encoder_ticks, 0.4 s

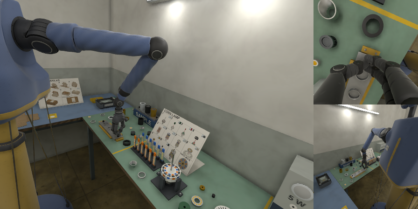R joints 47 95 -103 126 -39 -26 -34, 264 -583 47, 0 -1 -100, -79 62 -1, 0, tips 0 -3 172, 15 4 176, -15 4 176. Torso joints 886. Base. Camera -833 -721 730, 93 -12 -36, -9 -99 10
2586,3132,878,3476,1606,1752,1657,0,0,-3,172,15,4,176,-15,4,176,886,0,0,2048

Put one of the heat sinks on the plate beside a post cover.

2662,3165,858,3474,1554,1789,1766,49,0,-37,176,15,35,179,-15,35,179,888,0,0,2048
